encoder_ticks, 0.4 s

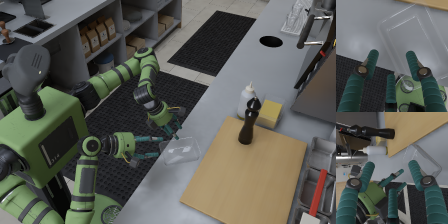R joints 66 8 -57 129 -149 84 93, 428 147 186, 60 71 -37, 34 -64 -69, 57. L joints 113 72 -96 136 -102 97 102, 422 307 92, 42 23 -88, 63 -77 10, 47. Torso joints 655. Camera 790 -414 966, -35 64 -69, 88 48 -1
2795,2139,1401,3515,355,2999,3107,57,3331,2865,957,3594,884,3151,3211,47,655

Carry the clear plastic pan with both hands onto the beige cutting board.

2703,2063,1345,3419,227,2990,3219,51,3329,2882,960,3601,878,3146,3225,47,655
